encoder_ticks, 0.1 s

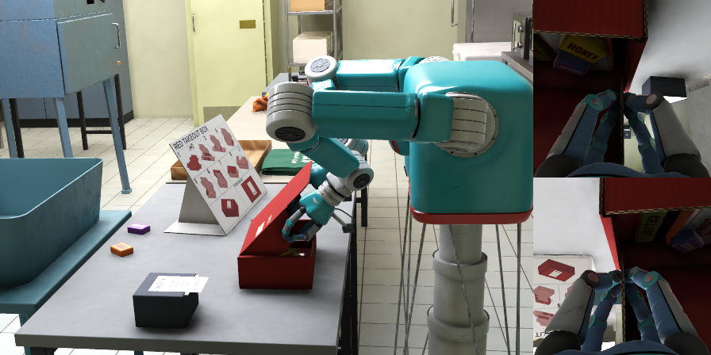R joints 86 41 -106 133 26 -84 81, 405 -127 127, 69 5 -73, 50 69 52, 1, tips 0 -7 122, 8 0 123, 0 8 123, -7 0 122. L joints 96 28 -113 130 35 -86 97, 394 102 128, 70 2 -71, -55 65 -52, 1, tips 0 7 122, 7 0 123, 0 -7 122, -8 0 122. Torso joints 486. Base. Camera 198 1634 714, 15 -95 -28, -99 -14 -4
3024,2511,839,3566,2348,1089,2971,1,0,-7,122,8,0,123,0,8,123,-7,0,122,3144,2371,763,3531,2448,1065,3153,1,0,7,122,7,0,123,0,-7,122,-8,0,122,486,0,0,2048

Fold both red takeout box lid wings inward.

3001,2480,791,3564,2263,1043,2984,0,0,13,107,-22,-2,100,0,-20,102,22,-1,98,3126,2329,719,3526,2394,1018,3171,0,0,-13,107,-23,-3,99,0,19,102,19,-4,102,485,0,0,2048
